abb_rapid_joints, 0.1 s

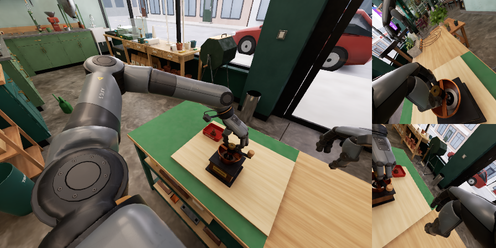R joints 78 71 -62 102 -97 63 -154, 569 -99 1136, 0 -1 -100, 90 44 -1, 42, tips 17 18 124, 26 75 125, 6 76 125, -13 40 67. L joints 83 80 -86 113 122 -46 -44, 529 158 1021, 0 0 -100, -17 99 0, 27, tips 16 -24 123, 25 -68 124, 6 -68 124, -14 -43 56. Torso joints 707. Camera 114 56 1470, 57 49 -66, 66 -75 0
T_ROB_R: MoveAbsJ [77.7,71.0,-61.7,102.3,-96.9,63.2,-154.5], vmax, fine, tool0;
T_ROB_R: g_MoveTo 41.5;
T_ROB_R: Set_thumb [16.8,17.5,123.8];
T_ROB_R: Set_index [26.1,75.4,125.1];
T_ROB_R: Set_middle [5.6,75.6,124.8];
T_ROB_R: Set_ring [-13.1,40.1,66.7];
T_ROB_L: MoveAbsJ [82.5,79.6,-85.9,113.2,122.4,-45.6,-44.1], vmax, fine, tool0;
T_ROB_L: g_MoveTo 27.0;
T_ROB_L: Set_thumb [16.5,-24.4,123.5];
T_ROB_L: Set_index [25.5,-68.4,124.4];
T_ROB_L: Set_middle [5.6,-67.5,124.3];
T_ROB_L: Set_ring [-13.6,-43.3,56.0];
Set_torso [706.6];

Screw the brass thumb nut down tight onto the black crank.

T_ROB_R: MoveAbsJ [77.8,71.1,-61.6,102.3,-96.7,63.3,-154.6], vmax, fine, tool0;
T_ROB_R: g_MoveTo 41.9;
T_ROB_R: Set_thumb [16.9,17.6,123.8];
T_ROB_R: Set_index [26.2,75.4,125.2];
T_ROB_R: Set_middle [5.6,75.8,124.8];
T_ROB_R: Set_ring [-13.1,40.1,66.8];
T_ROB_L: MoveAbsJ [92.8,83.4,-100.5,122.3,106.0,-32.0,-14.5], vmax, fine, tool0;
T_ROB_L: g_MoveTo 34.9;
T_ROB_L: Set_thumb [17.0,-19.9,123.5];
T_ROB_L: Set_index [25.5,-72.4,124.4];
T_ROB_L: Set_middle [5.6,-72.0,124.3];
T_ROB_L: Set_ring [-13.6,-41.8,60.5];
Set_torso [705.2];
